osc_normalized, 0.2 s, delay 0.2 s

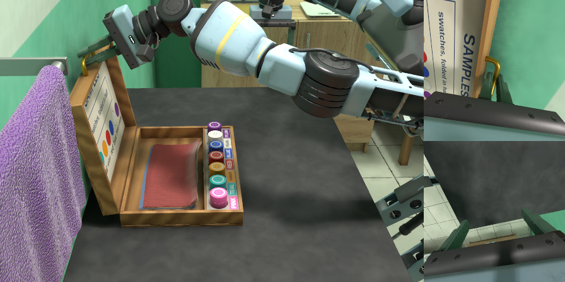R 433 -270 174, 1 0 -100, 100 -1 1, 110. L 852 112 309, 91 1 -41, 41 0 91, 10. Base. Camera 623 1040 680, -2 -85 -53, -100 2 0

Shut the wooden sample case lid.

[-0.003, 0.000, -0.002, 0.000, 0.000, 0.000, -1.00, -0.118, -0.002, 0.018, 0.000, 0.021, 0.000, 0.85, 0.000, 0.000, 0.000]
